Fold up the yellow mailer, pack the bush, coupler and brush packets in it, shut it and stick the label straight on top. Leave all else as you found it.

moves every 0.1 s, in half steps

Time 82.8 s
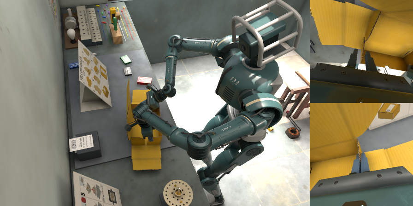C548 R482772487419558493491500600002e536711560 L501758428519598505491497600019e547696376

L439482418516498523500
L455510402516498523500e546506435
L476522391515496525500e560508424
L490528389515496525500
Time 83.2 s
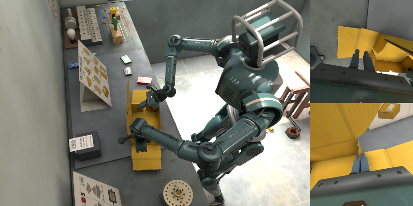C548 R482772487419558493491500600002e536711560 L492757411505599515490485598014e556696363

L494534389515496525500
L497548399515498525500
L500562416515498525500
L504570453512498521500
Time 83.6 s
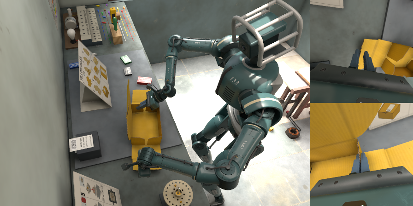C548 R482772487419558493491500600002e536711560 L491767387484595528493471595014e571703350

L506564492510496516486
L507542528514498509500
L508518548516498503500
L508510568514500502500e496504503
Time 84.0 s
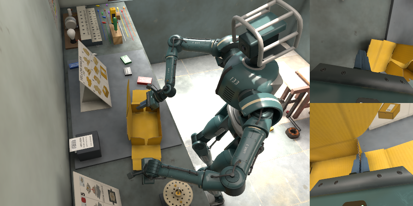C548 R482772487419558493491500600002e536711560 L493776390476590537493461592000e575708348

L506512578511500501500
L500516580509502500500
L498520579508502497500
L500526562511502496500
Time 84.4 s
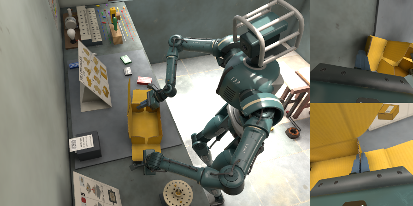C548 R482771488418557492492501600002e537711560 L493774402474586543494454589000e573708349

L500526547515502496500
L499514544522504499500
L494474528525500503512
L498462523525500503500
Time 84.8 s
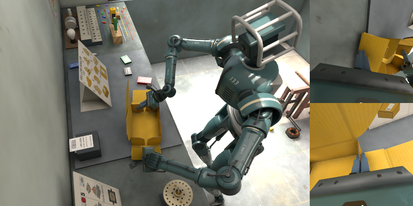C548 R482772488419559493492500600002e536711560 L493774410475580555494442581000e573712349

L497466525525500503520
L496472531522500501500
L496474536518502500515
L497478540
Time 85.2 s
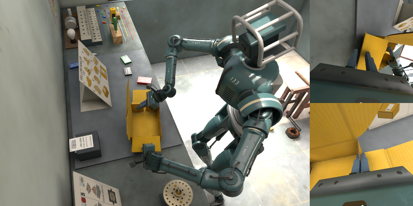C548 R482772488419559494492500600002e536711559 L493767414474570566495430572029e575713349

L497482540503500499513e486490507
L496482542498500499500e483486508
L497482540494500499509e481482509
L495486540486502498500
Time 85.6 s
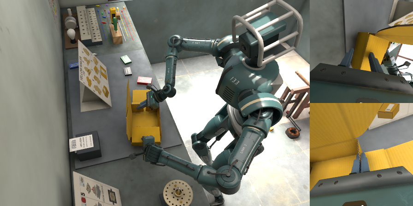C548 R482772488419559494492500600002e536711559 L493763421474570567495430571046e572710350

L495488540477502498506
L495492540473500496500
L496496538470500497504
L496504536464500496500
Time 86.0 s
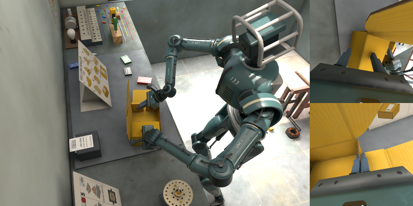C548 R482772488419558493492500600002e536711560 L492760430476582552494445584058e564704356

L495508533460500497500
L497508521472500498500
hold
L498504499498500499500
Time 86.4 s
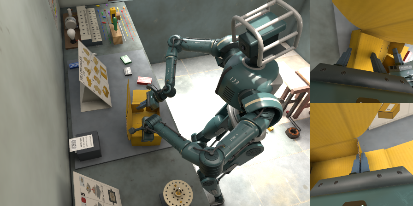C548 R482772488419559493492500600002e536711560 L492761435476591535494462592058e557700362

hold
hold
hold
L500518504479500501496e482482520
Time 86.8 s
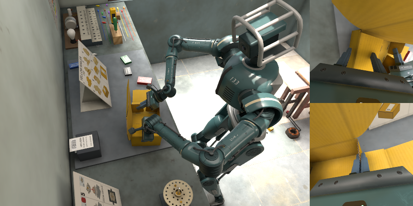C548 R482772488419559493492500600002e536711560 L492761435476591535494463593058e557700362

L501534507461498504489
L502546505455498507500
L501552498460498510495
L500552496468498512500
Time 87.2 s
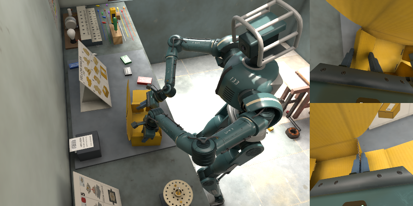C548 R482772487420559493491500600002e536711560 L492769435471595508493490599043e550697371

L501548498477500511496
L500534496488500507500
L500524496497500505485
L500512491500500504500
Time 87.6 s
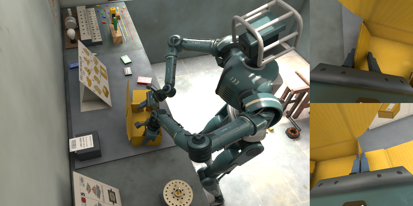C548 R482772488420559493491500600002e536711560 L492776434464593497493500600033e548699375

L501508489501500503490
L501504489500502500490
L501504487500502500490e504490491
L500502491500500500490e504490495
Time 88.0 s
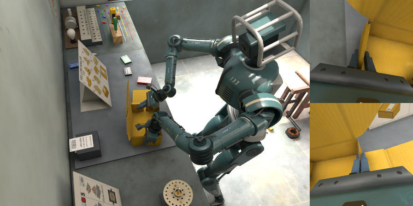C548 R482772488419559493491500600002e536711560 L492776432462593497493500600018e549698373

L499500493500500500491e501496498
L499500497501500498494e500498500
L498500499499500497495e499502502
L497500501498500499495
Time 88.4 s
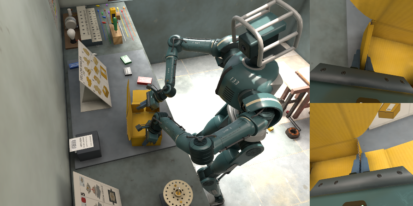C548 R482772487419559493491500600002e536711560 L492776431462593497493500600009e549698372

hold
hold
hold
hold
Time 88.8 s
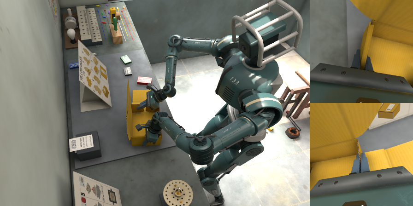C548 R482772488419559493491500600002e536711560 L492776431462592497493501600008e549698373

L500500500
L500502500
hold
hold
R502522501500500509522 L500512500499502511507
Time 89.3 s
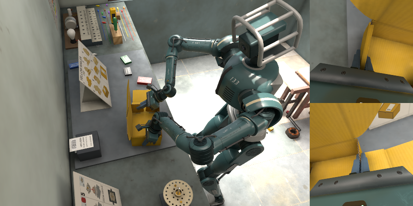C548 R482772487419559493491500600002e536711560 L492776431462592497493501600008e549698373

L500522500500502520500
R504524502 L502528501499502517507
L504534502
L504542502
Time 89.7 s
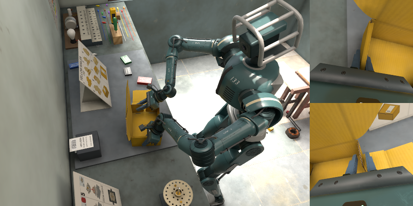C548 R482772487418557493491500600024e536711559 L492777431453588496492500600009e550700371

L504550502500502500500
L504556500
L504560500
hold
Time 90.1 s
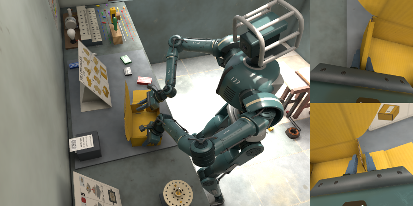C548 R482772488418556493492500600024e536711559 L492778431453588496492500600009e550701372

R494506499501500498500 L494506499500500500500
L494504499500500500500
hold
hold
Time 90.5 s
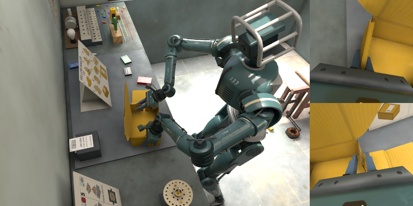C548 R481772488419558493492500600024e536711560 L492777431455589497492500600009e550701371

hold
L497506501498502504510
L499502502498502504506
L499502502500502504500
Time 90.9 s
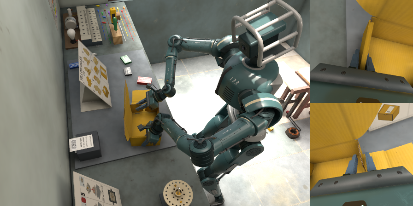C548 R481771488418557493492500600024e537711560 L491777431455589497493500600015e550700372

L500504500500502504495
hold
L500504500
L500512500
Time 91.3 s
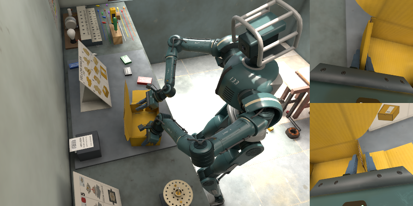C548 R481771488418557493492500600024e536711560 L491777431454589497494500600011e550700371

L500524500
L500534500
L500544500
L501548498
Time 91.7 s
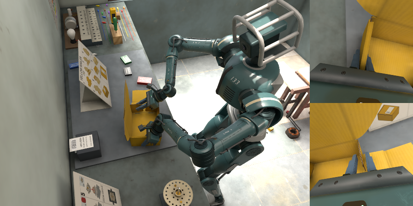C548 R482771488418557493492500600024e536711560 L491778431453588497493500600011e550701371

L501552498
L501552498e495520511
hold
R494504499 L494504499500500500500
